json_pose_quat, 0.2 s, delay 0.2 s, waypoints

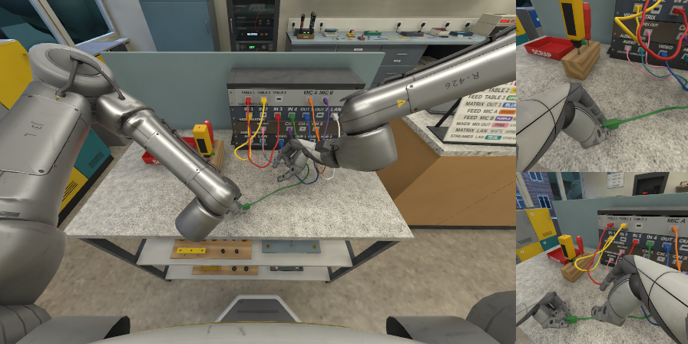R 468 -59 1045, -10 58 -81, 98 18 1, 20, tips 14 26 134, 16 76 135, 6 47 80, -11 43 71. L 436 59 890, 15 -55 -82, -84 -51 19, 2, tips 16 -37 134, 18 -61 135, 7 -49 69, -11 -46 61. Base. Head 0 48. Camera 134 -1 1413, 67 0 -74, 0 -100 0
{"right": {"position": [0.468, -0.059, 1.045], "rotation": [0.237, -0.608, -0.731, -0.201], "gripper": 0.020, "thumb": [0.014, 0.026, 0.134], "index": [0.016, 0.076, 0.135], "middle": [0.006, 0.047, 0.080], "ring": [-0.011, 0.043, 0.071]}, "left": {"position": [0.436, 0.059, 0.890], "rotation": [0.218, 0.846, -0.443, 0.201], "gripper": 0.002, "thumb": [0.016, -0.037, 0.134], "index": [0.018, -0.061, 0.135], "middle": [0.007, -0.049, 0.069], "ring": [-0.011, -0.046, 0.061]}, "base": [0.000, 0.000, 0.000], "head": [0.001, 0.836]}

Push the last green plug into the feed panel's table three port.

{"right": {"position": [0.459, -0.049, 1.037], "rotation": [0.237, -0.610, -0.729, -0.201], "gripper": 0.019, "middle": [0.006, 0.047, 0.081], "ring": [-0.011, 0.043, 0.070]}, "left": {"position": [0.435, 0.060, 0.901], "rotation": [0.277, 0.849, -0.423, 0.155], "gripper": 0.000, "thumb": [0.017, -0.045, 0.132], "index": [0.019, -0.053, 0.133]}, "base": [0.000, -0.001, 0.000], "head": [0.001, 0.833]}
